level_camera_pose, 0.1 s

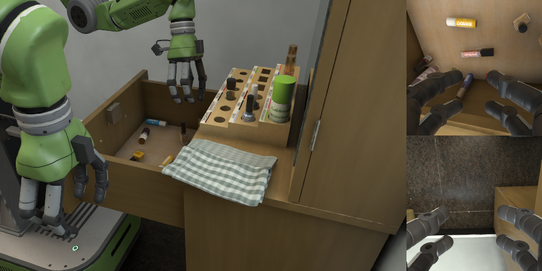R -184 357 322, 0 100 0, 30 0 95, 50, tips 18 -33 147, 18 33 147, -18 33 147, -18 -33 147. L -31 384 713, 10 93 -36, 44 29 85, 25, tips 19 20 147, 18 -20 147, -18 -20 147, -18 20 146. Base. Camera 564, 1 57 82, 100 -1 0
R454589330500600500530500595050t500500500i500500500m500500500r500500500 L492596428510593464544529585025t500500500i500500500m500500500r500500500 B500500500

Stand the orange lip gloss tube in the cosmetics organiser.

Rt500499500 L490601426510595470566516573025r500499500
